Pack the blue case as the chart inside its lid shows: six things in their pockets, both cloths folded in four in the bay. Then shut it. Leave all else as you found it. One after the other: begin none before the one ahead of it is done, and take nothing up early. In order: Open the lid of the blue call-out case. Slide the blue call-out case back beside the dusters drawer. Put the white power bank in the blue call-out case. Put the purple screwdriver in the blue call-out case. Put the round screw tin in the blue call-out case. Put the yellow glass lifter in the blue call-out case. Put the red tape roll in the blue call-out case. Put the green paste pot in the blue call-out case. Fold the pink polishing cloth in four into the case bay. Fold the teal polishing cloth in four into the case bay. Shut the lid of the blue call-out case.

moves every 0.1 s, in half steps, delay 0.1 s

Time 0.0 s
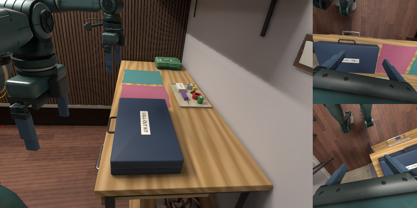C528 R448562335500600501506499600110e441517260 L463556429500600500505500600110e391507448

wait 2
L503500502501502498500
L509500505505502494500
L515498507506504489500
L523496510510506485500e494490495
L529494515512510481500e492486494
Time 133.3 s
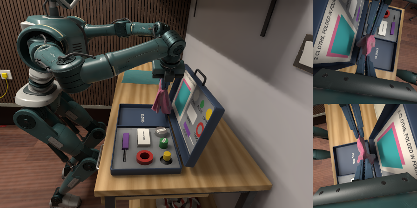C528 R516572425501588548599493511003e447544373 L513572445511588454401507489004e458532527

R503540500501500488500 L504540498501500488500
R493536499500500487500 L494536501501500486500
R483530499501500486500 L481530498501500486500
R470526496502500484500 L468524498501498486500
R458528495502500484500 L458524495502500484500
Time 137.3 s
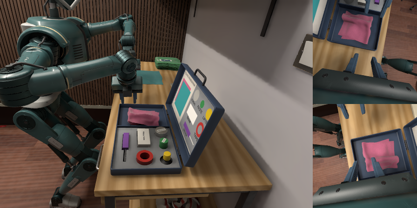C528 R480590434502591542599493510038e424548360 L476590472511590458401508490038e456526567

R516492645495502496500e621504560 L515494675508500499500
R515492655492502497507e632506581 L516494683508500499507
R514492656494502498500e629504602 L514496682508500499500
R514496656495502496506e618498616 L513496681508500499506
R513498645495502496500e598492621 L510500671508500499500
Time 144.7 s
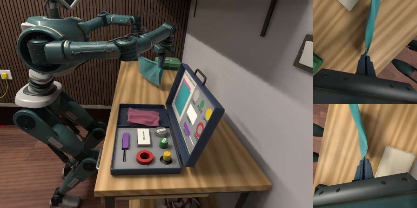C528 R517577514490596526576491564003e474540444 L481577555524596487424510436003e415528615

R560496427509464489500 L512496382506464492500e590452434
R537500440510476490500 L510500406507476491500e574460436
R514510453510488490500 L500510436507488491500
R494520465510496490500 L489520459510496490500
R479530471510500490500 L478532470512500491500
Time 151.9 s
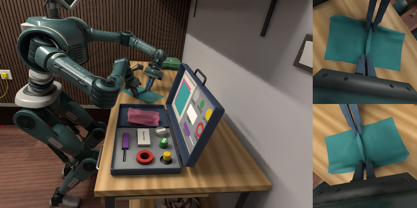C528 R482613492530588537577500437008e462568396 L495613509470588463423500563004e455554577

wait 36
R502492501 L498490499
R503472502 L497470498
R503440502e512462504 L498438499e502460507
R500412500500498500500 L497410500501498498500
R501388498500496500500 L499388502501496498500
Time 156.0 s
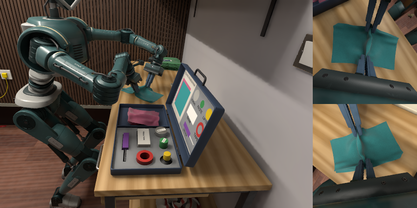C528 R482601492530588536578500437008e464561397 L495602509471588463422500563004e455547578

R501380498500492500500 L497378500500494500500
R504386498500490500500 L496384502499492502500
R505408494500488500500 L496408499499488502500
R515432468500478500500 L501434476499478502500
R526456434499468502500 L506454447502468501500
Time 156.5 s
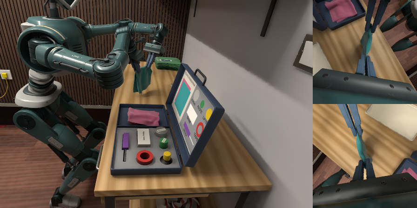C528 R484575489525588539584500446008e465549395 L495575507475588460416500554004e453535580

R543470394499454502500 L513468406502456501500e511466457
R555476365500446500500 L520474378500448500500
R561482355502446501500 L524482366499448502500
R560488359500452500500 L528488367499452502500
R559496373498462499500 L534496376498462499500
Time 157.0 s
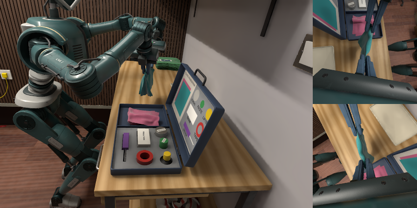C528 R498569456506588547599500486008e451550376 L500569477493588454401499514004e458527562

R559500383498468499500e484492485 L539500383498470496500
R560504392500474497500 L541504390498474496500
R558506401499478494500 L543506397499478494500
R548508420498484493500 L539508419501484493500
R536508444499490492500 L533510442501490493500
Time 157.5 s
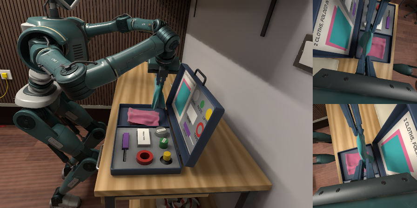C528 R513569428499588548600497508008e449549375 L510569450506588454400503492004e458528533

R525514471499496492500 L524516470499494492500
R514522488499498492500 L513522487500498490500
R510528497500500490500 L508528496500500490500
R503530500500500490500 L504530498501500488500
R491530498500500487500 L494530498501500486500
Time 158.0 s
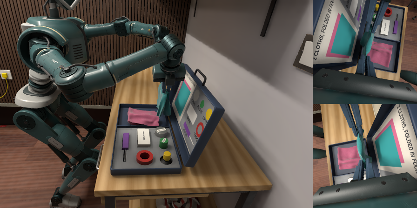C528 R517575424505588548599489511008e447551373 L514575446515588454401511490004e458530529

R480528500501500486500 L481526498501500486500
R467526497502500484500 L467524497502498484500
R458528495502500484500 L458526495502500484500
R451532494502500484500 L449532493502500484500e492464519
R444538494502500484500 L444538494501500486500
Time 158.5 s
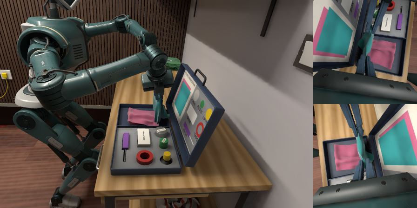C528 R508583423518585549596474510008e432553364 L505583445528585456404526490004e458525536

R438544495501500486500 L437544493501500486500
R435552495503500487500 L435552495501500486500
R435566495501500488500 L434568494501500488500
R437576493501500488500 L437578493503500490500e497506475
R448572495501500488500 L445572495501500488500e513542487
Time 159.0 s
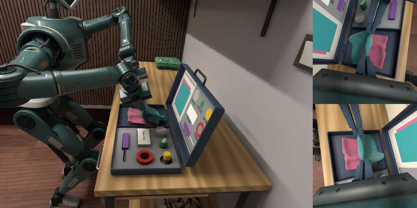C528 R491598421528582550592462510003e411547356 L489598443538582457408538490004e455518532

R461556497501500488500 L460556496500500490500e518554499
R480530500 L480528497499500494500e512536501
R493510499 L494510498
hold
R500500500
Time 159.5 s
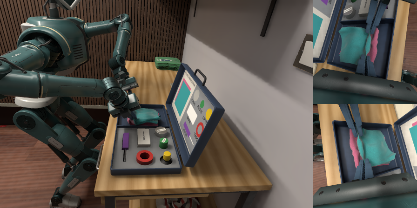C528 R486606421533580550590458509003e405544355 L483606442542580457410542491004e458526532

R500500500500498500517 L500500500500500500516
hold
hold
hold
R500500500500502503500
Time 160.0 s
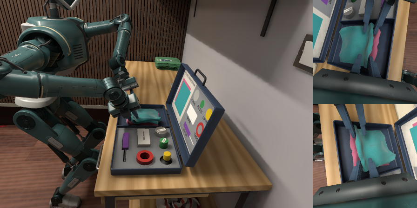C528 R486606421532580551590457510020e405544355 L483606442542580457410542491020e458526532

R494500498500502513500 L494500501499500512500
R487500497497500523500 L487502500497500523500
R484500498496500530500 L486500499496500530500
R483502499496500530500 L484500498496500530500
R484502498496500530500 L484500498496500530500
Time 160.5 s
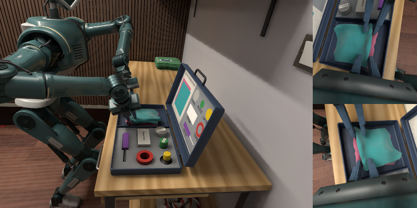C528 R483606421516586549597476510020e410547356 L480606442526586455403524490020e459529535

R484502498496500530500 L484502498498500529500
R486502499498500529500 L486502499498500529500
R487498497497500526500 L487498500497500526500
R489480491 L491476505
R494458485499498502500 L493450512500500500500
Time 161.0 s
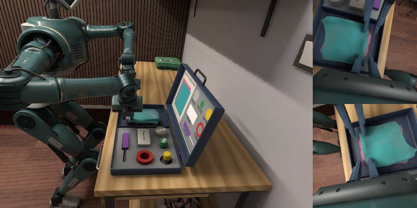C528 R479605420496588547599499510020e416550357 L476605442506588453401501489020e461535539

R497434478501500493500 L493430522501500493500
R503418474499500489500 L494426531502502494504
R517406472491506475500 L493442538508506496500
R535398474485510460503 L494462543514510501505
R560384476483514451500 L496472553519510502500
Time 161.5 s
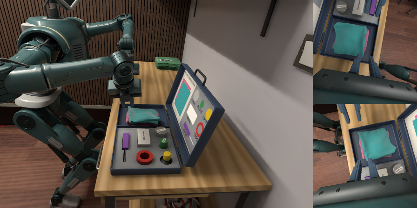C528 R483583413514590542598481507023e409545356 L475589451508590458400505493027e459525547

R584376477481514450500 L496476563519510502503
R603370479481514450500 L495478575519512502500e489474543
R614372481481514450500e584510520 L496480586519512502503e486474550
R619380484480514448500 L494484597519512502500
R617396488480516448503 L494486607519512502504
